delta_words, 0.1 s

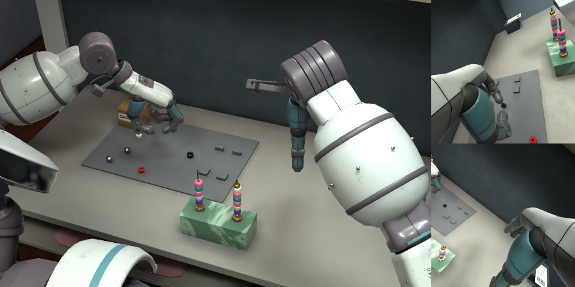R 151 765 991, 0 100 0, 26 0 96, 119, tips 21 -14 152, 30 130 154, 6 130 155. L -168 955 1278, 2 100 0, -100 2 -7, 8, tips 24 -38 133, 26 -78 135, 8 -54 93. Base. Camera 1071, -2 61 79, 100 3 0

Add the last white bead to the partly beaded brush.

R right 0 tipaway 0t500500500i500500500 L left 24 down 21 away 49 cw 9t500500500i500501501m500500499
